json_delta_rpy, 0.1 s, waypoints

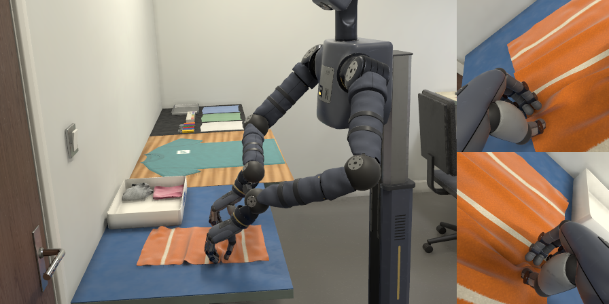R 492 45 14, 1 0 -100, 98 -20 1, 11, tips 16 35 123, 21 60 125, 4 62 125, -13 58 122, -28 60 109. L 531 241 17, 4 -14 -99, -98 20 -6, 13, tips 15 -31 125, 21 -60 126, 4 -59 126, -13 -60 122, -28 -63 110. Base. Camera 700 1752 748, -13 -96 -26, -99 15 -6

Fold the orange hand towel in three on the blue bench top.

{"right": {"position": {"x": 0.0, "y": -0.1, "z": -1.0}, "rotation": {"roll": -0.5, "pitch": -0.4, "yaw": 0.0}, "grip": 0.15, "thumb": {"thumb_x": 0.1, "thumb_y": -1.2, "thumb_z": 0.3}, "index": {"index_x": 0.1, "index_y": 0.1, "index_z": 0.3}, "middle": {"middle_x": 0.0, "middle_y": 0.3, "middle_z": 0.7}, "ring": {"ring_x": 0.0, "ring_y": -0.6, "ring_z": 0.0}, "little": {"little_x": 0.0, "little_y": -0.5, "little_z": 0.0}}, "left": {"position": {"x": -1.6, "y": 0.2, "z": -1.8}, "rotation": {"roll": 0.3, "pitch": 0.7, "yaw": 0.0}, "grip": 0.04, "thumb": {"thumb_x": 0.0, "thumb_y": -5.0, "thumb_z": 0.0}, "index": {"index_x": 0.0, "index_y": 6.1, "index_z": 0.0}, "middle": {"middle_x": 0.0, "middle_y": 6.0, "middle_z": 0.0}, "ring": {"ring_x": 0.0, "ring_y": 6.0, "ring_z": 0.0}, "little": {"little_x": 0.0, "little_y": 6.0, "little_z": 0.0}}}
